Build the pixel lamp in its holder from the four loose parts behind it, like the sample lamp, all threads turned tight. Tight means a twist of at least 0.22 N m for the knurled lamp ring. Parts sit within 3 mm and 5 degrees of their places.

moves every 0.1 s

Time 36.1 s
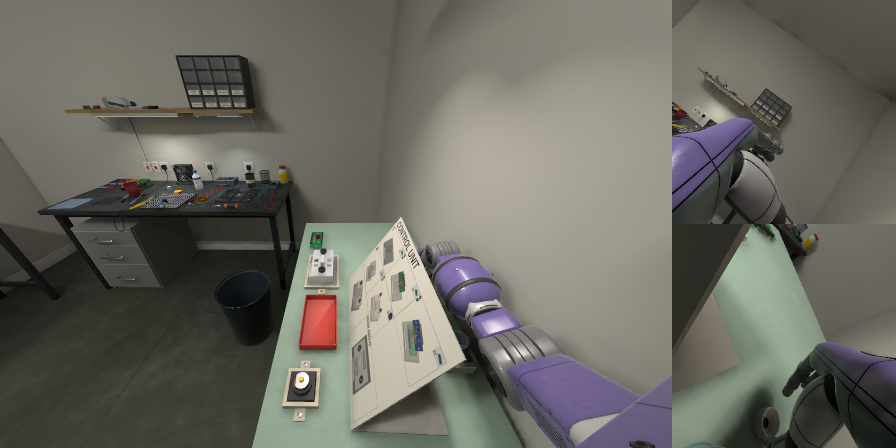C531 R578637397539591514466500594032t515514624i515579626m506543574r490540566e570587295 L391544301575513565559534426096t515512623i521394624m504394625r487393622e404596208 E480530

R505511501t500504500i500495500
R504509501i500494500
R503507501t500504500i500494500
R502505501t500504500i500494500
R502503500t500504500i500494500
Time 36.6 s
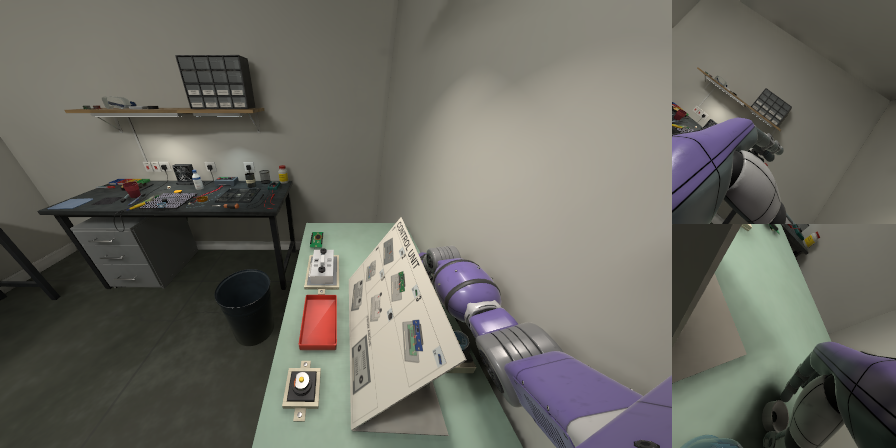C531 R579641397539591514466500594022t515520624i515571626m506543574r490540566e569586296 L391544301575513565559534426096t515512623i521394624m504394625r487393622e404596208 E480530

R501502500t500504500i500493500
Rt500504500i500493500
Rt499504500i500493500
Rt500502500i501496499
R500500500t500506499i501493498m500500499r500500499
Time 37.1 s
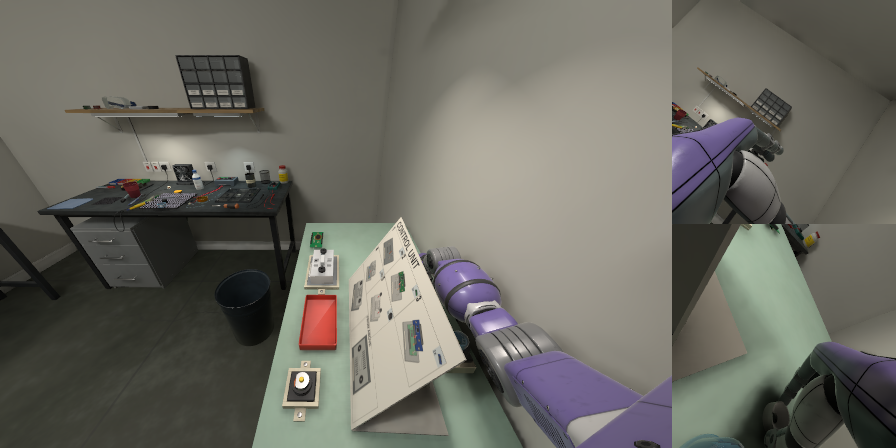C531 R579642397539591514466500594017t515522625i515565626m506543574r490540566e569586296 L391544301575513565559534426096t515512623i521394624m504394625r487393622e404596208 E480530

R500499500t501511497i502489496m500500497r500500497
R499496500t501513497i501489496
R498491501500499500500t501514497i501488496m500500497r500500497
R498483503500498498500m500500497r500500497
R497476505499497496500i502488497m500500497
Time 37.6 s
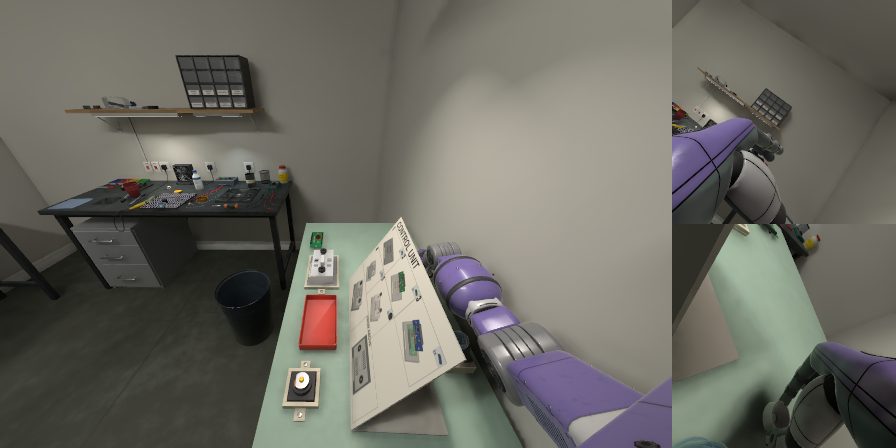C531 R579637398540590514464501593016t515523624i515564625m507543569r490540561e570586296 L391544301575513565559534426096t515512623i521394624m504394625r487393622e404596208 E480530

R498471508498495495500t501513498m500500497r500500497
R500468511498494494500
R502466514498493492500m500500497r500501497
R502466516498492491500
R502466517498491491500
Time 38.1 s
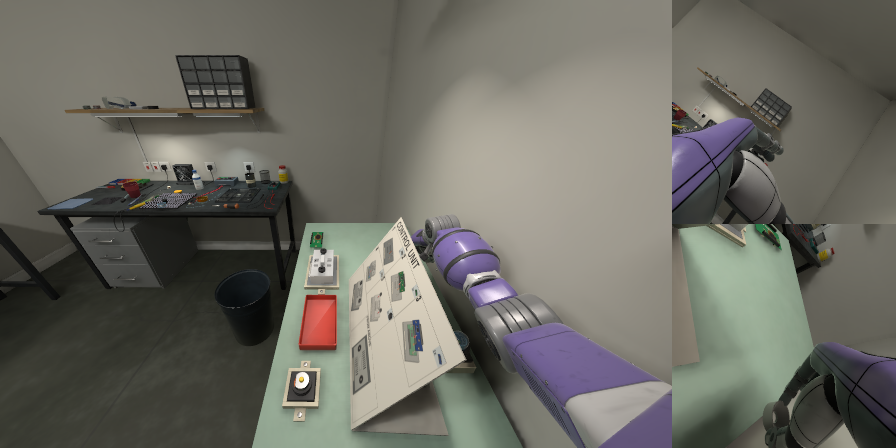C531 R579620405550585517454510588016t515523625i515565625m507543565r490541558e570578302 L391544301575512565559534426096t515512623i521394624m504394625r487393622e404596208 E480530

R502465517498491491500m500501498r500501498
R501465518499491491500
R499462519500491491500
R494463517500491492500m500501499r500502499
R488459516500490493500
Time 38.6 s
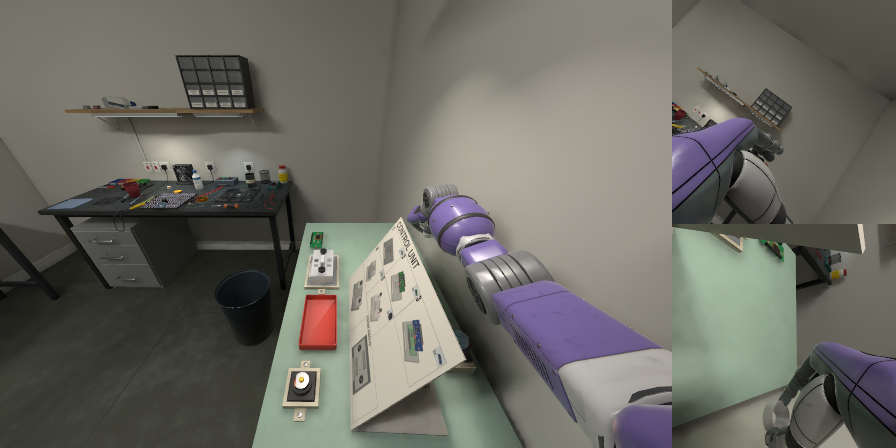C531 R579600414559577525442519579017t515523625i515565625m507545563r490543556e565563311 L391544301575513565559534426096t515512623i521394624m504394625r487393622e404596208 E480530

R478460513499490495500
R468462509498491498500
R456467503496492501500
R448474497495494504500
R443482493495495506500
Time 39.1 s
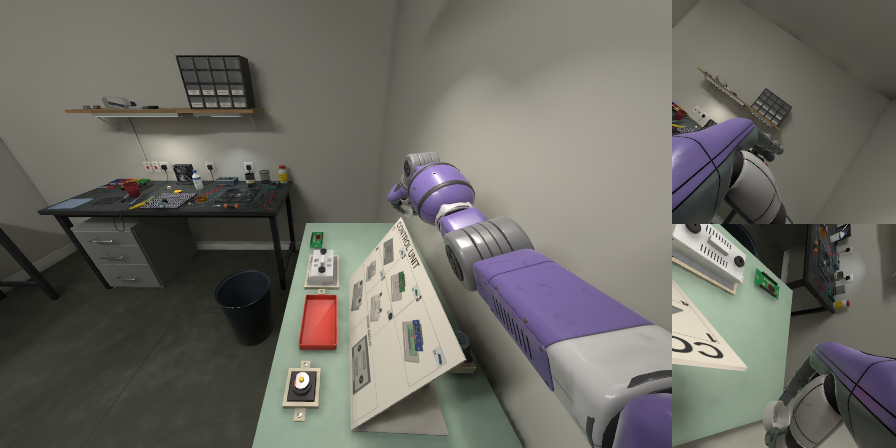C531 R558583417555579529431523569017t515523625i515565625m507545563r490544555e556552316 L391544301575513565559534426096t515512623i521394624m504394625r487393622e404596208 E480530

R441487491495496507500
R443494490495498507500
R443497491496499507500
R441501490497499506500
R438503489497498506500
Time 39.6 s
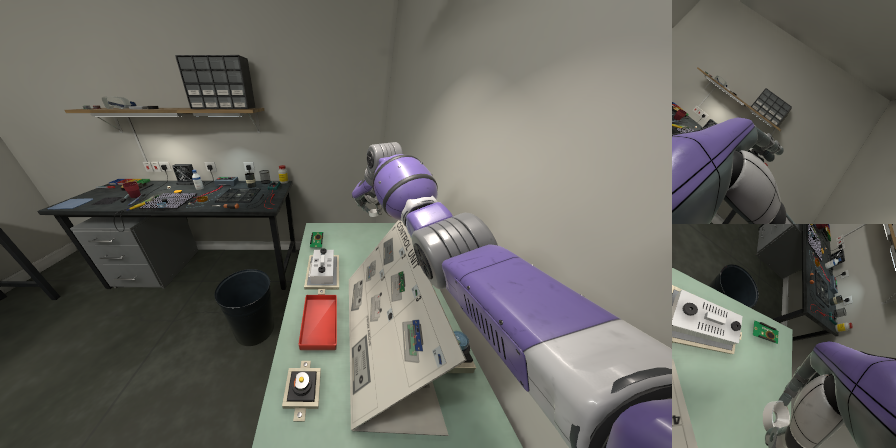C531 R527581412544586525426519565017t515523625i515565625m507545563r490544555e543550317 L391544301575513565559534426096t515512623i521394624m504394625r487393622e404596208 E480530

R437506487498498505500
R437508485499499504500
R436511481t502513497
R438511477500500502500
R441512472
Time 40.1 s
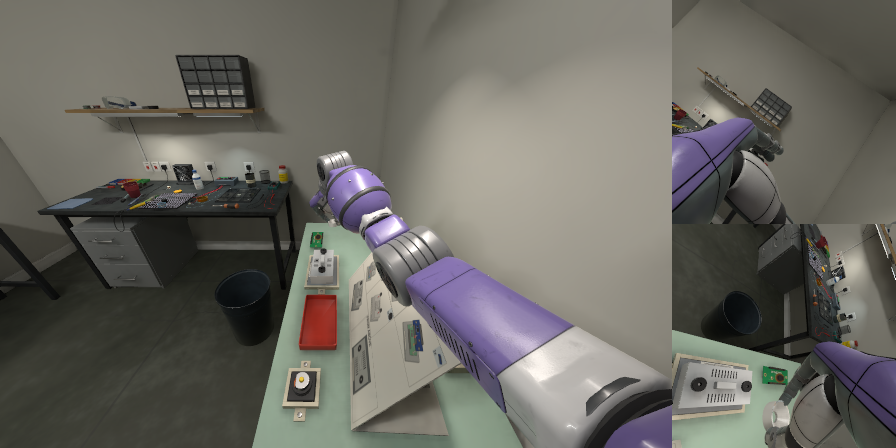C531 R494586402539589524424516564017t516523624i515565625m507545563r490544555e529555314 L391544301575513565559534426096t515512623i521394624m504394625r487393622e404596208 E480530

R442513468501501502500
R446513464
R447513459501502502500
R452513456500503502500e484521484
R454513453500504503500e491518488
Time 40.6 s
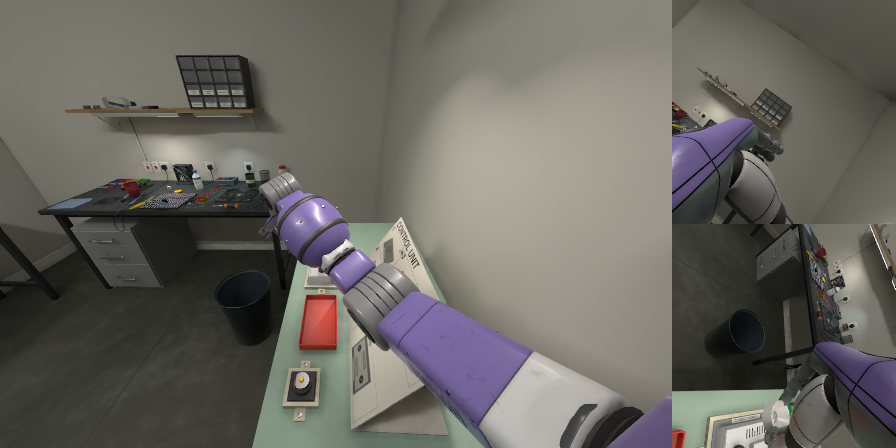C531 R467593382537589524426512567017t516523624i515565626m507545563r490544555e518567307 L391544301575512565559534426096t515512623i521394624m504394625r487393622e404596208 E480530

R459514449500504504500e498517491
R463517446499505505500e501518491
R470517443499507507500e502521489
R477518442499508509500e502528483
R486519441499509511500e505535477
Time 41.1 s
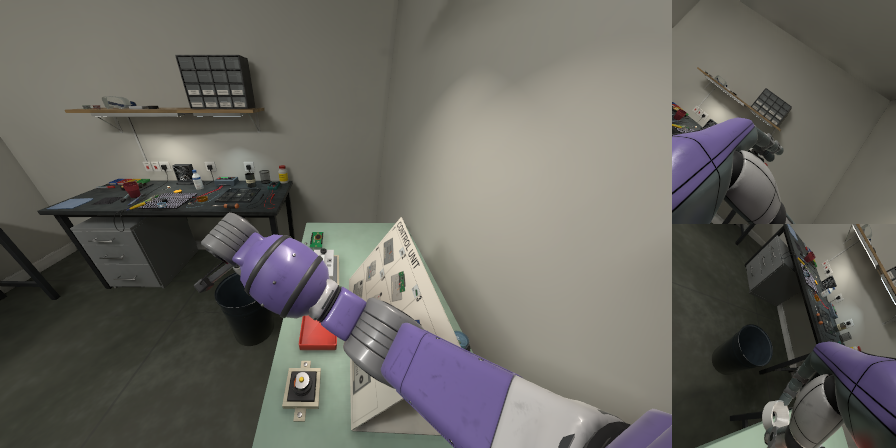C531 R450601353528593521433503574017t516523624i515565626m507545563r490544555e518578300 L391544301575512565559534426096t515512623i521394624m504394625r487393622e404596208 E480530

R494519442500509511500
R505521441500509510500
R517521445501508508500
R530523450501506503500
R541523457502503497500
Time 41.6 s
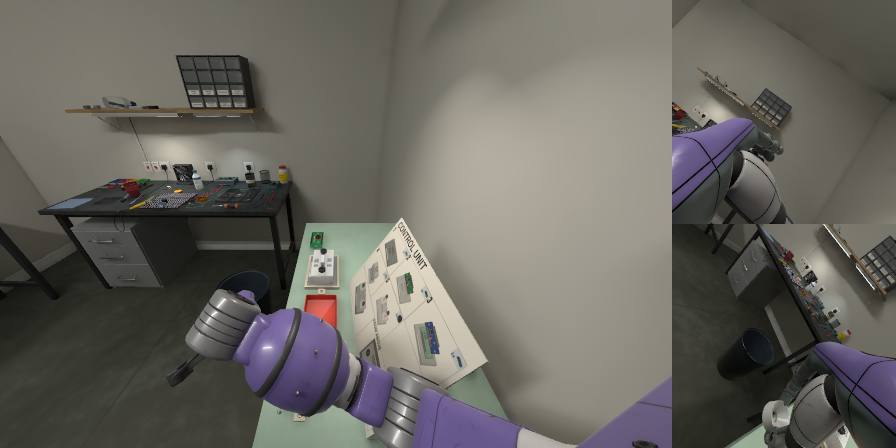C531 R457612324518596520444493583017t516523624i515565626m507545563r490544555e527598285 L391544301575512565559534426096t515512623i521394624m504394625r487393622e404596208 E480530

R549524466502499492500e543519485
R552525474502497489500e545514489
R546526482502496489500e540511486
R535524489501497491500
R521518496501498494500
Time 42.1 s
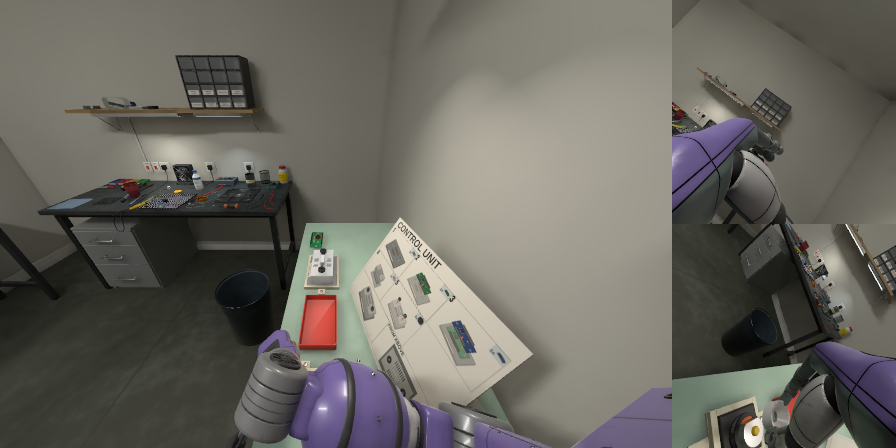C531 R478624313531592525439499580017t516523624i515565626m507545563r490544555e547606277 L391544301575512565559534426096t515512623i521394624m504394625r487393622e404596208 E480530

R510512499500499496500
R503506501
hold
hold
hold
R500501502500505500500
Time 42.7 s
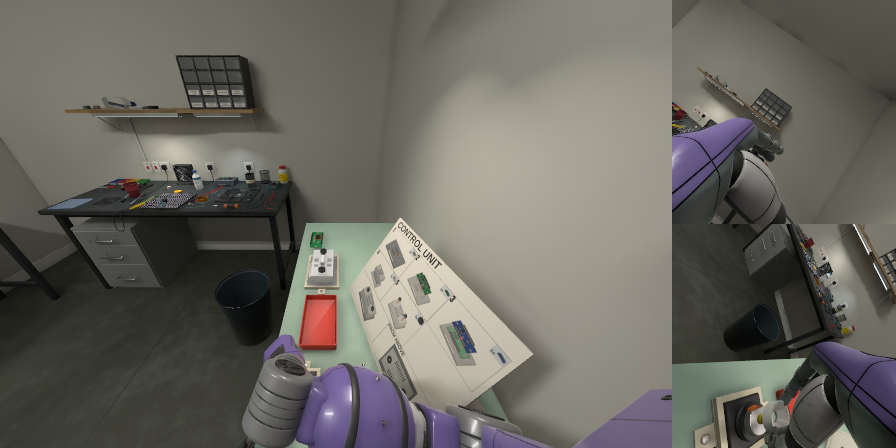C531 R480627313533591525439500579017t516523624i515565626m507545563r490544555e550606276 L391544301575513565559534426096t515512623i521394624m504394625r487393622e404596208 E480530

R501502504499510500500
R501503504499514500500
R501504502500515500500
R500506501500513500500
R500507501500511500500
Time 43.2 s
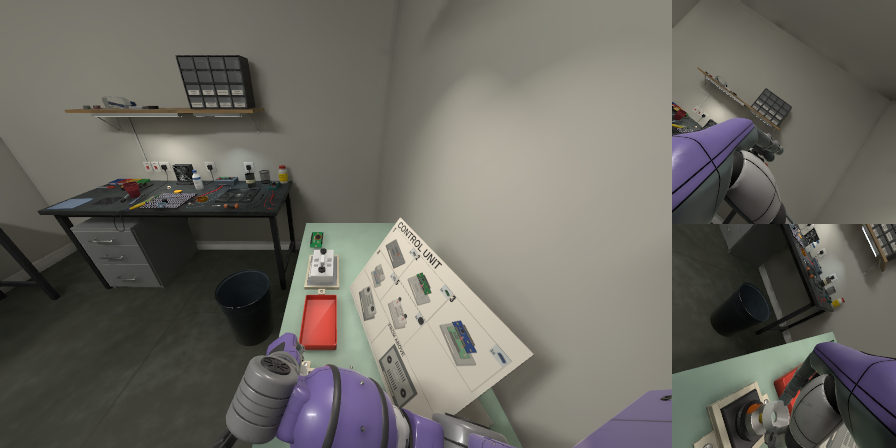C531 R480628314537591516458501591017t516523624i515565626m507545563r490544555e543607274 L391544301575513565559534426096t515512623i521394624m504394625r487393622e404596208 E480530

R500507501500507499500
R500506500t500512497
R500505499
R500504500
R500504500
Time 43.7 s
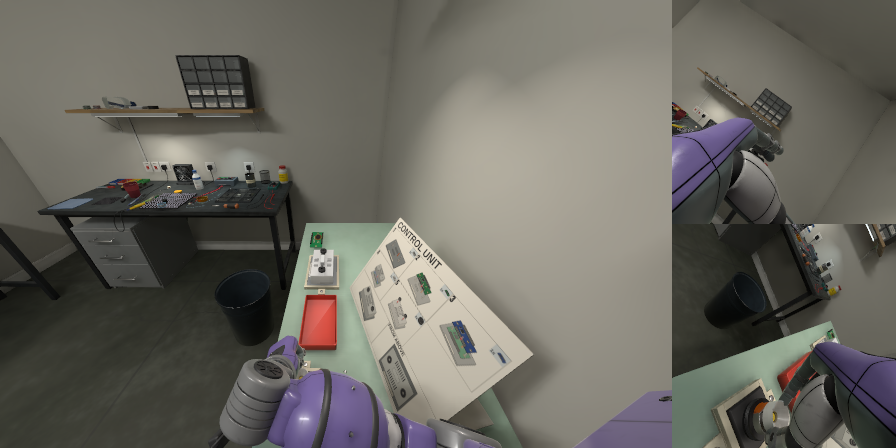C531 R480631314539591514463501593017t516523624i515565626m507545563r490544555e542608273 L391544301575513565559534426096t515512623i521394624m504394625r487393622e404596208 E480530

R500503500
R500502500
hold
hold
R500500500500501501500t500509498i501491498
